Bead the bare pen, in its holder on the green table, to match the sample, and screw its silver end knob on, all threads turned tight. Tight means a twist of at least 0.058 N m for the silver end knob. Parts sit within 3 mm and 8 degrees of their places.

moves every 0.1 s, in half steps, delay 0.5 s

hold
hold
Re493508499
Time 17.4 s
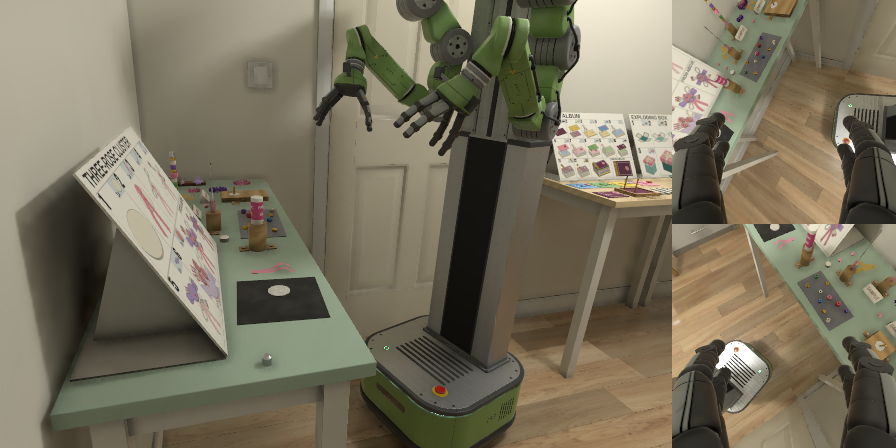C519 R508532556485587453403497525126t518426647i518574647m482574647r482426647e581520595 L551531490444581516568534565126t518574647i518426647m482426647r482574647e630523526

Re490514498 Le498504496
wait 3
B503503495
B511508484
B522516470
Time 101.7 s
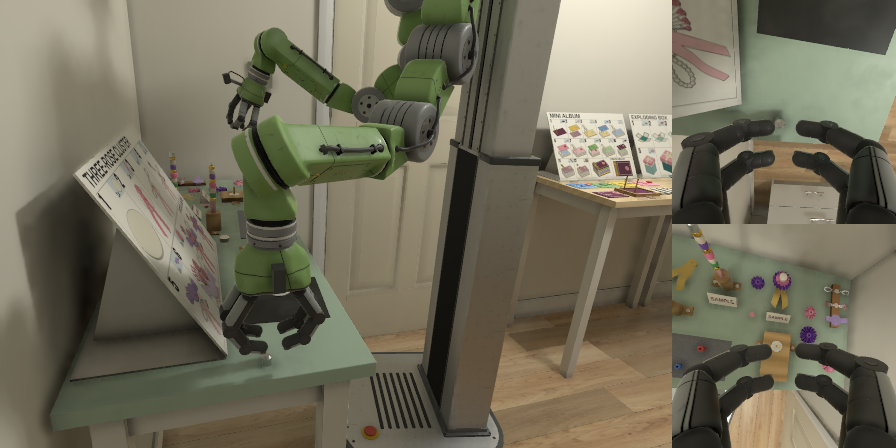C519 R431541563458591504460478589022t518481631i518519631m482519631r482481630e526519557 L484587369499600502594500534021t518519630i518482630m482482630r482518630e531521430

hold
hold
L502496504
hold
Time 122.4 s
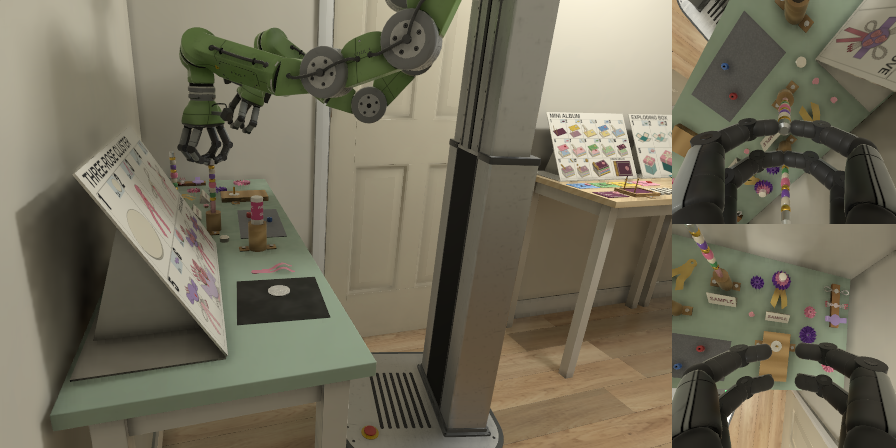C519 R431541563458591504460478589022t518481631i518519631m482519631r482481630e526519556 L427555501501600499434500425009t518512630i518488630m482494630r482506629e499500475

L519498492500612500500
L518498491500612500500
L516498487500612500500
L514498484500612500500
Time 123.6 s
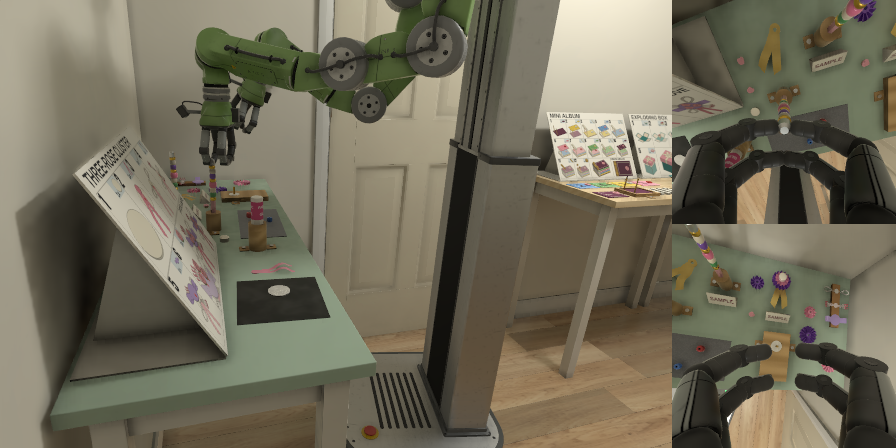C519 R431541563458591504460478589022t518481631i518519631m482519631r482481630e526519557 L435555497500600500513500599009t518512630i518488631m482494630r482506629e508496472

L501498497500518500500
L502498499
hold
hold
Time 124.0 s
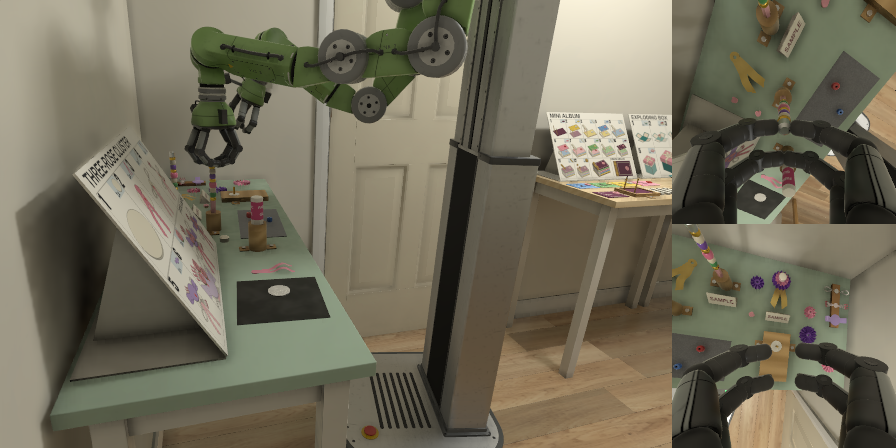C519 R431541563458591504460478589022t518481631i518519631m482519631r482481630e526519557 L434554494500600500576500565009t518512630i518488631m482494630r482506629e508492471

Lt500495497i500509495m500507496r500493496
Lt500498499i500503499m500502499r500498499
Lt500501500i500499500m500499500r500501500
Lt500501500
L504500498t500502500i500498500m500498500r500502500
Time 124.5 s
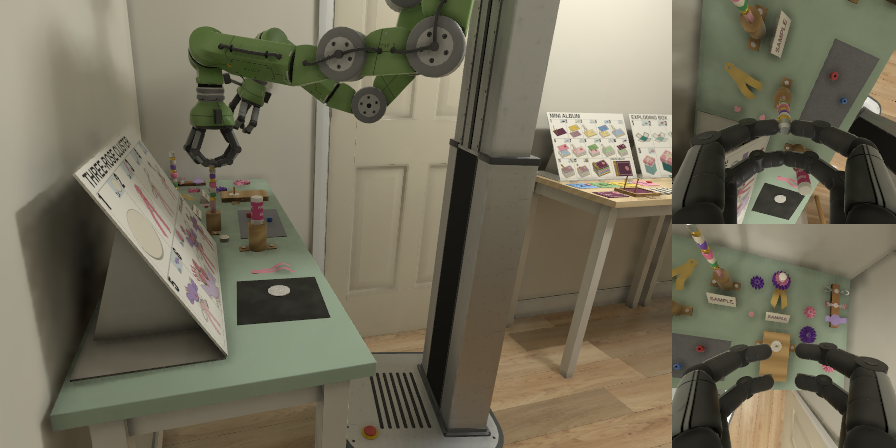C519 R431541563458591504460478589022t518481631i518519631m482519631r482481630e526519557 L433554494500600500583500555009t518512630i518488631m482494630r482506629e507491471

Lt500502500i500498500m500498500r500502500
Lt500506500i500494500m500493500r500507500
Lt500504499m500491500r500509500
Lt500502500i500498500m500492501
Lm500495501r500505501
L502498499501498502500
L503498501501484502500t500499500
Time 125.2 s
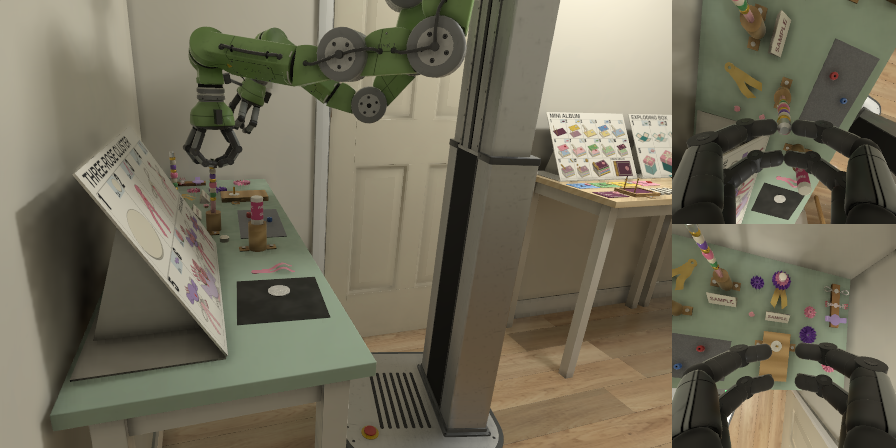C519 R431541563458591504460478589022t518481631i518519631m482519631r482481630e526519557 L433555494500600500583500555014t518515631i518485631m482492630r482508630e507492471

L506498503500464500500m500499500
L508498507500434500500
L510498511500406500500
L509498513500394500500
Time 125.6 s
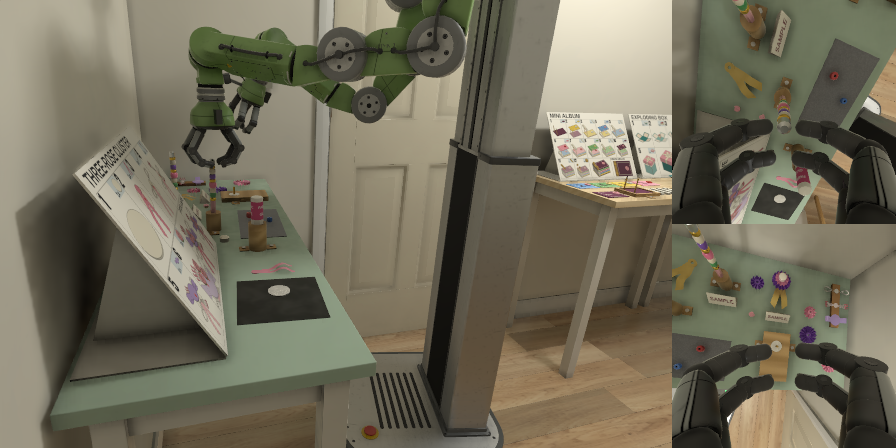C519 R431541563458591504460478589022t518481631i518519631m482519631r482481630e526519557 L433555494500600500583500555021t518519631i518481631m482484630r482517630e507492471

L508498516500390500500
L502498517500388500500
L499498516500386500500
L496500514498386501500
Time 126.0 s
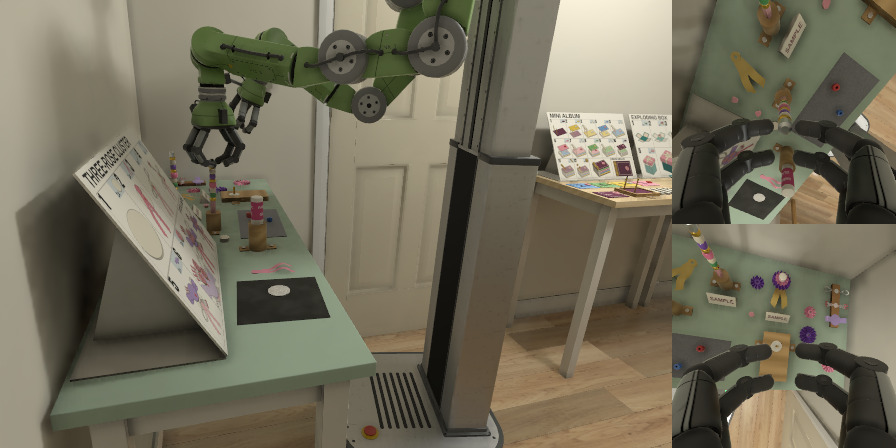C519 R431541563458591504460478589022t518481631i518519631m482519631r482481630e526519557 L434554495500600500564500577020t518518631i518482631m482483631r482518631e508493471

L493500513498388501500
L490498512501388502500
L487498509501388502500
L487498505500388500500
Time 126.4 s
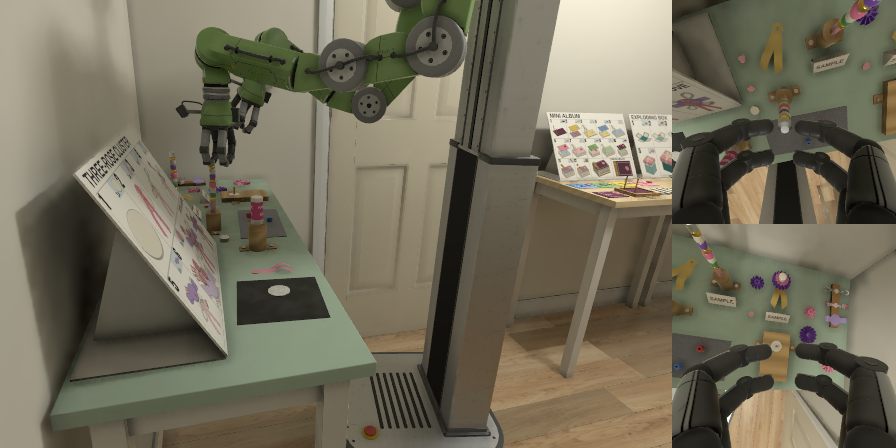C519 R431541563458591504460478589022t518481631i518519631m482519631r482481630e526519556 L435554498500600500488500599020t518518631i518482631m482482631r482518631e508497472

L485498501500388500500
L485498497500386500500
L486498494501388502500
L487498489501388502500
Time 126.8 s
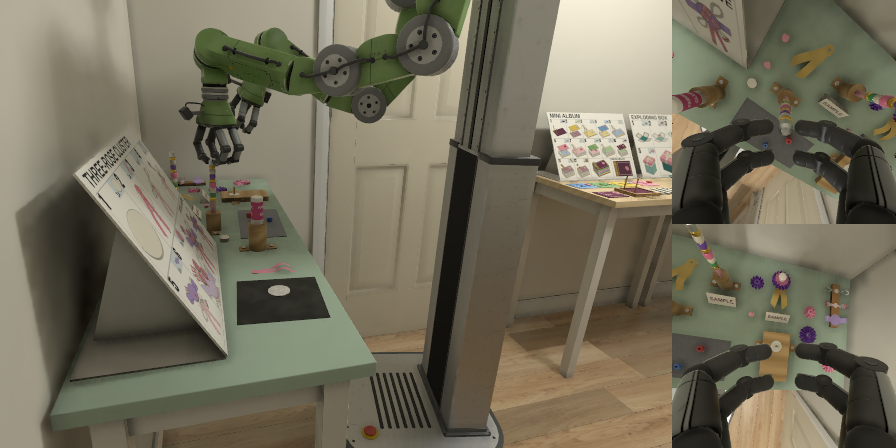C519 R431541563458591504460478589022t518481631i518519631m482519631r482481630e526519556 L433554501500600499417501556020t518518631i518482631m482482631r482518631e505499474

L490498485500388500500
L493498483500388500500
L496500484500388500500
L498498483500386500500
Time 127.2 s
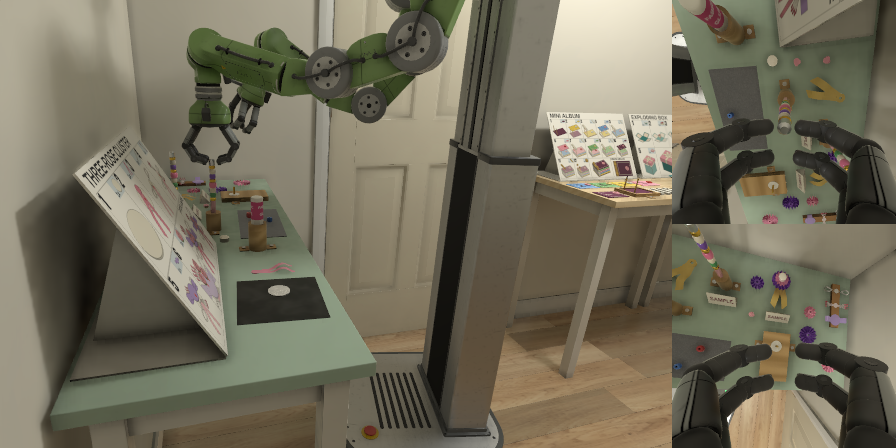C519 R431541563458591504460478589022t518481631i518519631m482519631r482481630e526519557 L430554502501600499403501474020t518518631i518482631m482482631r482518631e501500476

L502498483500386500500
L507498483498388501500
L511498483500388500500
L512498485500388500500
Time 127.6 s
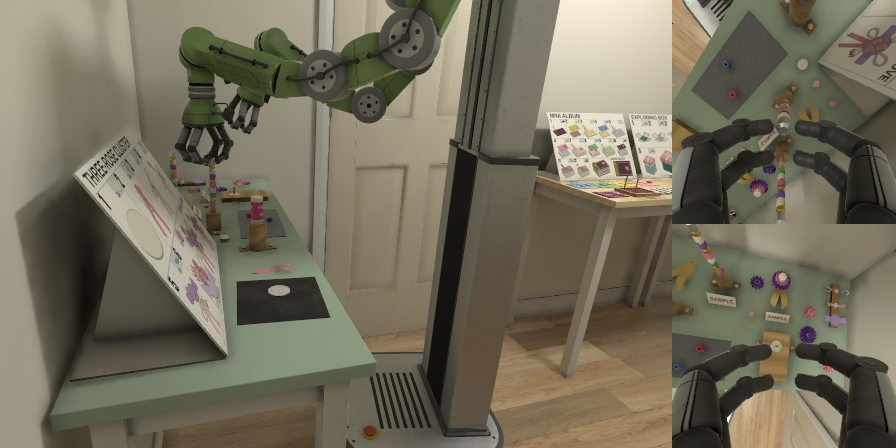C519 R431541563458591504460478589022t518481631i518519631m482519631r482481630e526519556 L427554499501600500456500410020t518518631i518482631m482482631r482518631e499502475

L516500487500388500500
L518500491500388500500
L520500494500390500500
L517498498500402500500
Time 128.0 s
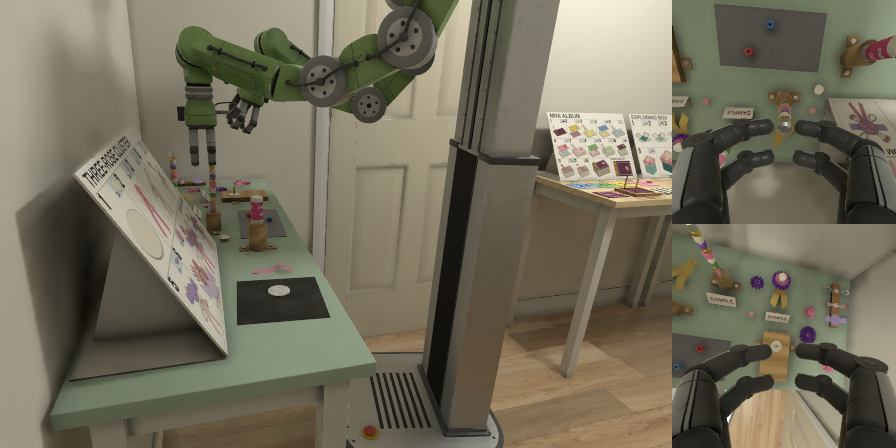C519 R431541563458591504460478589022t518481631i518519631m482519631r482481630e526519557 L427554496501600500539500408020t518518631i518482631m482482631r482518631e499504473

L513498500500418500500
L509500500500446500500
L507500501500472500500
L504498500
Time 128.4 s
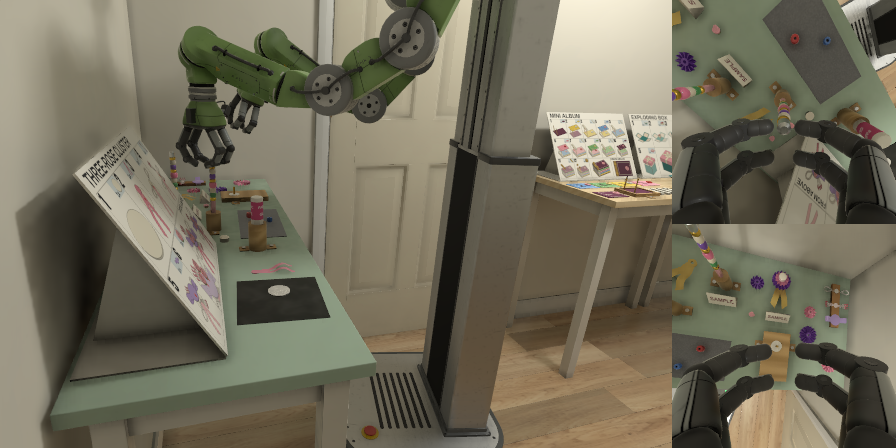C519 R431541563458591504460478589022t518481631i518519631m482519631r482481630e526519557 L429554493500600501595500468020t518518631i518482631m482482631r482518631e502508472

L504498498500498500500
L502498499
hold
hold
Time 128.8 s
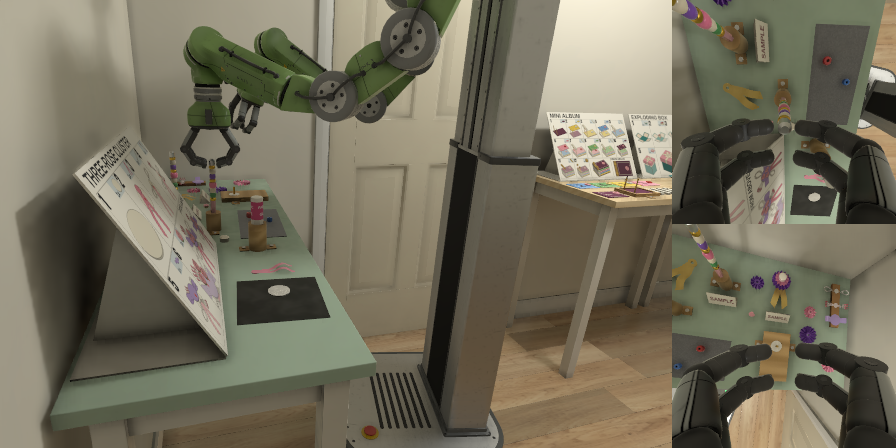C519 R431541563458591504460478589022t518481631i518519631m482519631r482481630e526519557 L432554493500600501596500528020t518518631i518482631m482482631r482518631e504511471

hold
Lt500495500i500505500m500505500r500495500
hold
Li500505500m500505500r500495500
Lt500497500i500506500m500505500r500495500
Lt500502500i500500499m500505500r500495500
Li500500499m500505500r500495500
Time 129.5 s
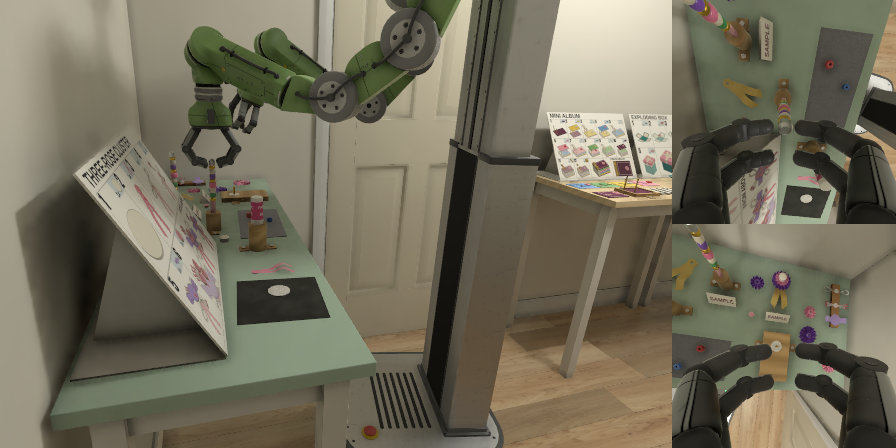C519 R431541563458591504460478589022t518481631i518519631m482519631r482481630e526519557 L432554494500600500594500533020t518518631i518482631m482482631r482518631e504511471

Lm500505500r500495500
Lm500505500r500495500
Lt500496499i500505498m500503498r500497498
Lt500493497i500509496m500507495r500493495
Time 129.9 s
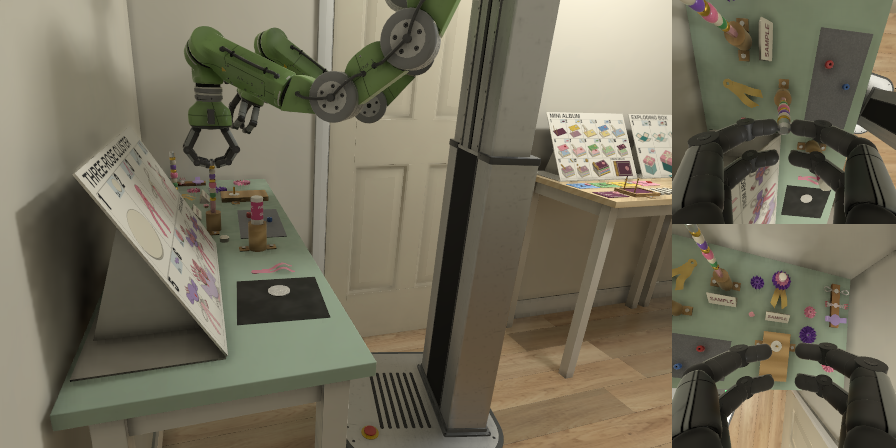C519 R431541563458591504460478589022t518481631i518519631m482519631r482481630e526519557 L432554494500600500594500533011t518513631i518486632m482488631r482512631e504511471

Lt500491496i500512494m500510493r500490493
Lm500509494r500491494
L501498497500510500500
L499498498500526500500
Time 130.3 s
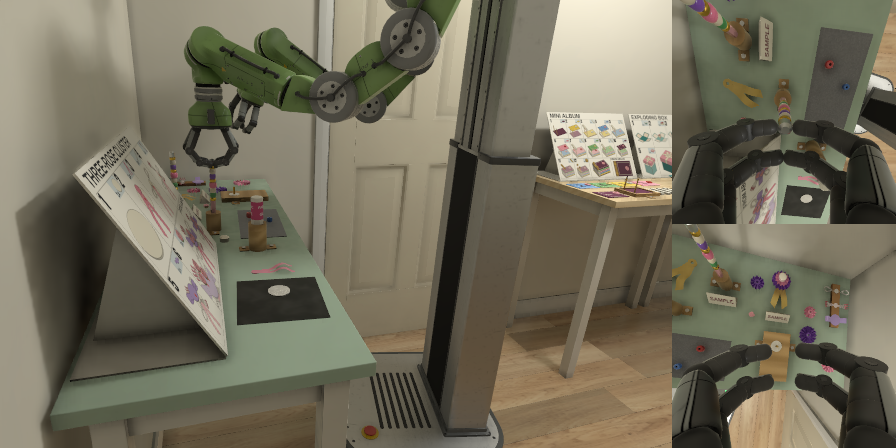C519 R431541563458591504460478589022t518481631i518519631m482519631r482481630e526519557 L432554494500600500594500533013t518515631i518486631m482493631r482507631e504511471

L495498498500550500500t500493496m500509495r500491495
L490498498500580500500
L487498500500600500500
L486498503501608502500
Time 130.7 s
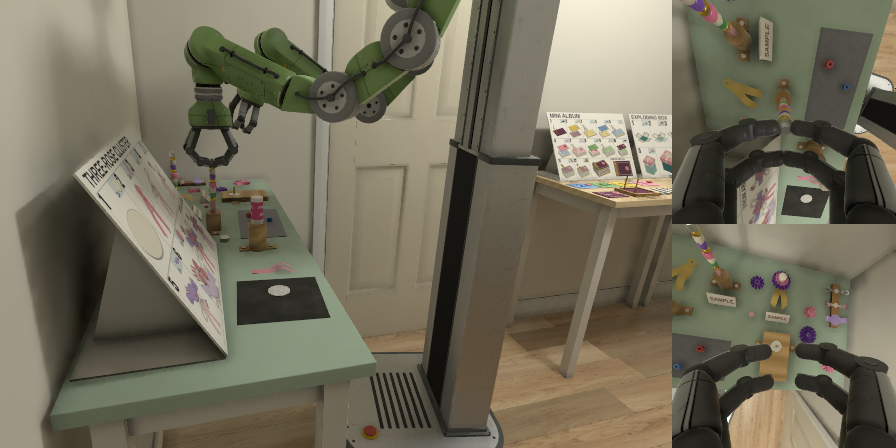C519 R431541563458591504460478589022t518481631i518519631m482519631r482481630e526519557 L432554494500600500594500533009t518513631i518488630m482494630r482506630e504511471

L487498505501612502500
L489498510500612500500
L491498514498612501500
Re497502499 L494498514501612502500e493478508
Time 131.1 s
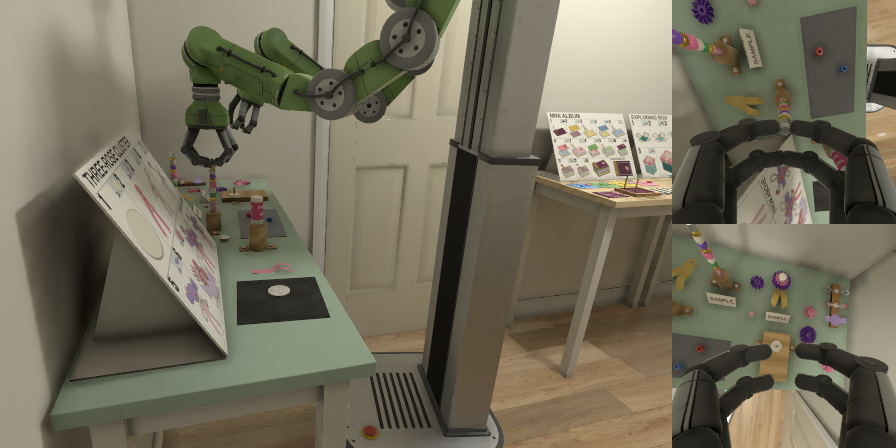C519 R431541563458591504460478589022t518481631i518519631m482519631r482481630e526519557 L431554493500600500600500496009t518513630i518488630m482494630r482506630e503509471

L499498514501612502500
L502500517500612500500
L507500517500612500500
L510498515501612502500
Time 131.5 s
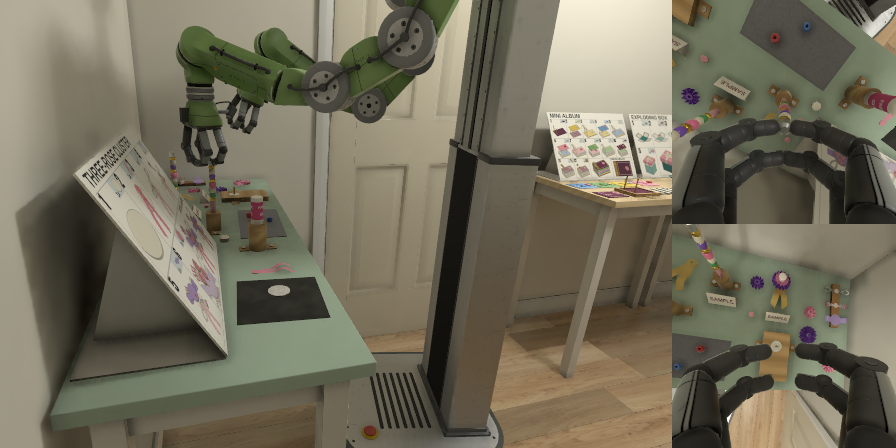C519 R431541563458591504460478589022t518481631i518519631m482519631r482481630e526519557 L427554495500600500564500423009t518512630i518488630m482494630r482506630e500506472

L514498513501612502500
L515498510498612501500
L517500507498612501500
L518500504500612500500
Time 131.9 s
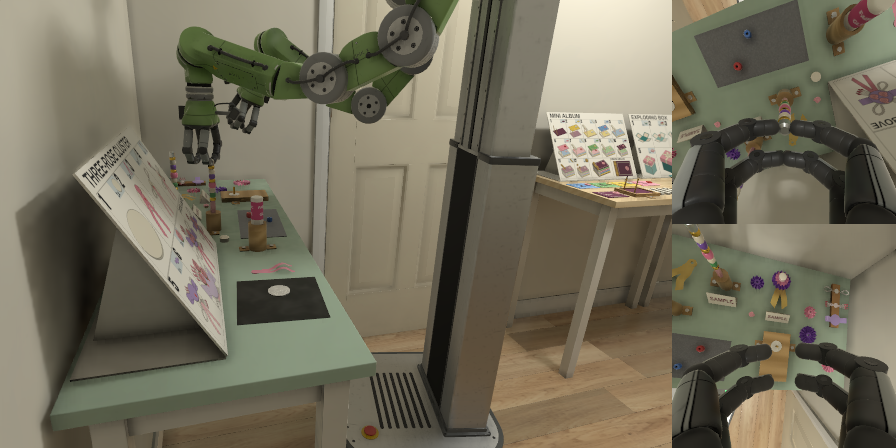C519 R431541563458591504460478589022t518481631i518519631m482519631r482481630e526519557 L426554499500600500485500401009t518512630i518488630m482494630r482506630e499502474

L521500500500612500500
L521500498500612500500
L520500494500612500500
L518500491500612500500
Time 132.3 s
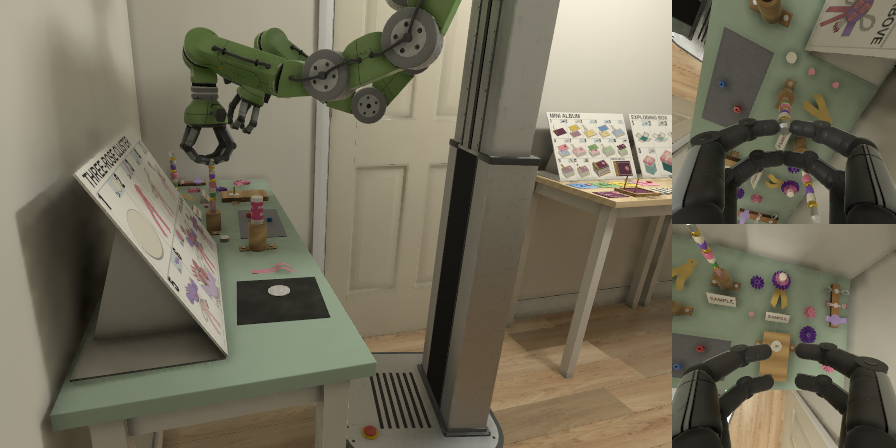C519 R431541563458591504460478589022t518481631i518519631m482519631r482481630e526519557 L428554502500600500416500446009t518512630i518488630m482494630r482506630e501501475

L516500487500612500500
L512500485500612500500
L509500482500610500500
L506500481500610500500
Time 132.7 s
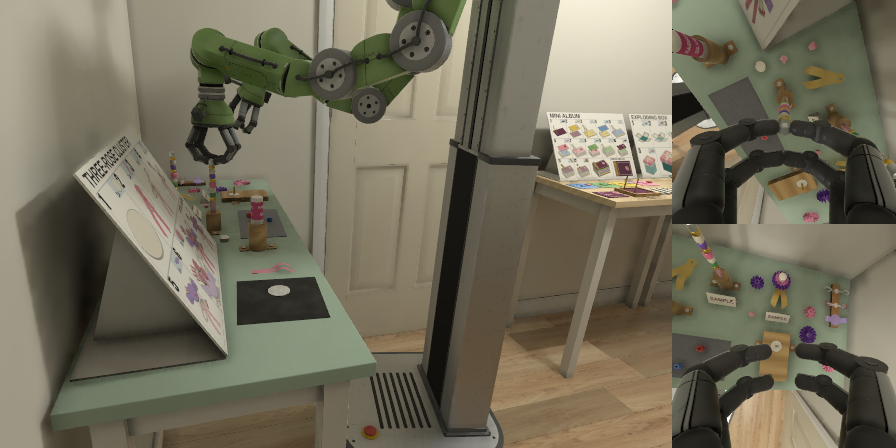C519 R431541563458591504460478589022t518481631i518519631m482519631r482481630e526519557 L432554502500600500404500528009t518512630i518488630m482494630r482506630e504500475

L503500480500612500500
L499500480500614500500
L496500484500604500500
L493500488498590501500
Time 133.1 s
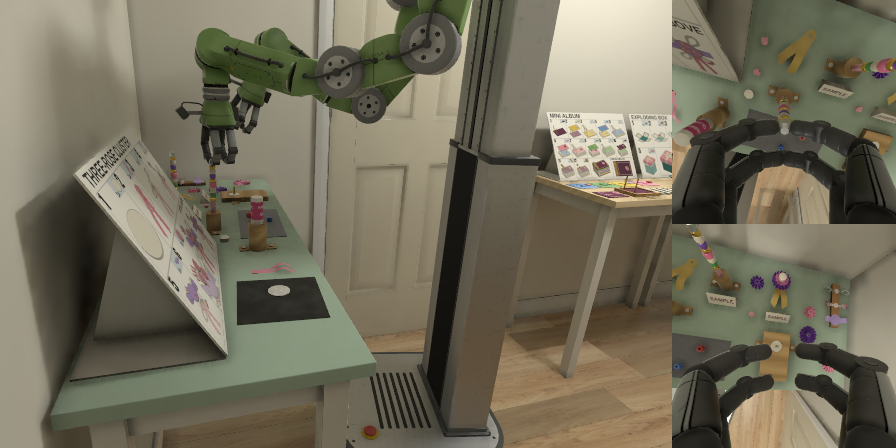C519 R431541563458591504460478589022t518481631i518519631m482519631r482481630e526519557 L435555500500600500458500591009t518512630i518488630m482494630r482506630e507499473

L495500491500568500500
L499500494500540500500
L501500497500518500500
hold
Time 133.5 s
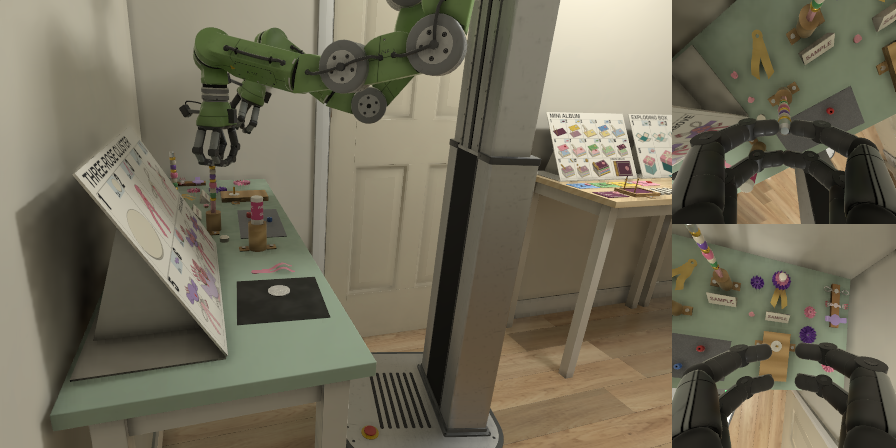C519 R431541563458591504460478589022t518481631i518519631m482519631r482481630e526519557 L435555496500600500540500592009t518512630i518488630m482494630r482506630e508496471

hold
Lt500495497i500509496m500507496r500493496
Lt500498499i500503499m500503499r500497499
Lt500501500i500499500m500499500r500501500
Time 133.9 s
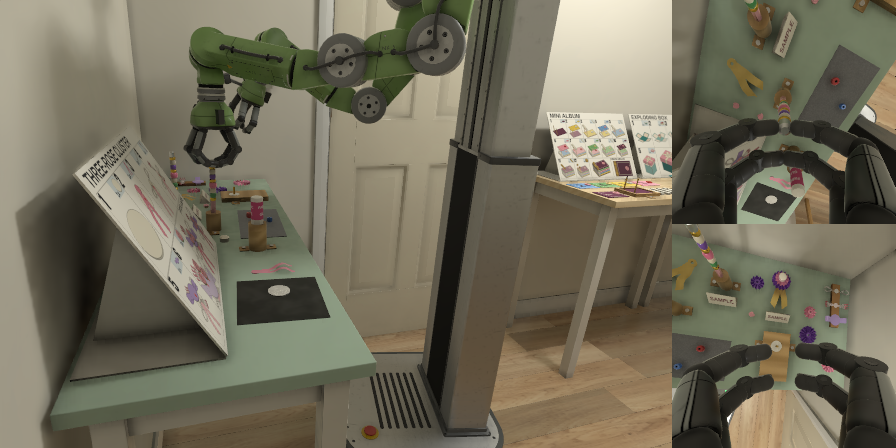C519 R431541563458591504460478589022t518481631i518519631m482519631r482481630e526519557 L433555494500600500580500560009t518512630i518488630m482494630r482506630e507494471

Lt500501500
Lt500502500i500498500m500498500r500502500
Lt500503500i500498500m500498500r500502500
Lt500506500i500494500m500493500r500507500
Lt500504500i500494500m500491500r500509500
Lt500501500i500497500m500492500r500508500
Li500501500
L502498499500498500500i500502500
